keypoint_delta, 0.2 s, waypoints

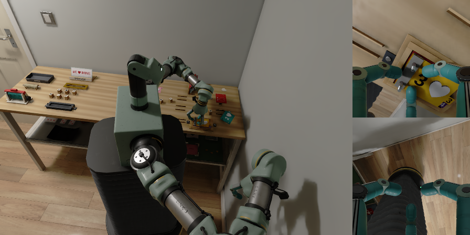R 298 760 363, 0 100 1, -80 1 -61, 36, tips 0 -26 133, 23 13 133, -23 13 133. L 177 970 987, -12 99 0, 60 7 80, 36, tips 0 28 133, 21 -13 132, -22 -12 132. Base. Camera 990, 3 69 72, 100 -5 0

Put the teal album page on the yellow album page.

R500500500503500502496500497t500500500i500500500m500500500 L492476501517499503511503496t500499499i501499500m499500500 B500500500
